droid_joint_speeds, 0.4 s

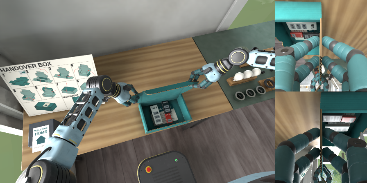R joints 65 52 -95 88 106 -46 -156, 482 -156 964, 4 54 -84, -100 5 -2, 0, tips 19 -8 132, 19 8 132, -19 8 132, -19 -9 132. L joints 46 45 -65 83 91 -61 -158, 493 145 964, 1 -54 -84, 100 -2 2, 0, tips 18 7 132, 19 -9 132, -19 -9 132, -19 8 132. Torso joints 876. Base. Camera 231 214 1607, 40 -14 -91, -28 -96 2

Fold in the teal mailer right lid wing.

[0.00, 0.27, -0.26, 0.78, -1.76, 0.56, 2.71, 1.00, 0.000, 0.050, -0.028, 0.000, -0.074, -0.048, 0.000, -0.074, -0.050, 0.000, 0.073, -0.046, -0.31, 0.34, -0.05, 0.82, -1.09, 0.61, 2.05, 1.00, 0.000, -0.049, -0.032, 0.000, 0.075, -0.051, 0.000, 0.075, -0.049, 0.000, -0.065, -0.046, 0.002, 0.000, 0.000, 0.000]
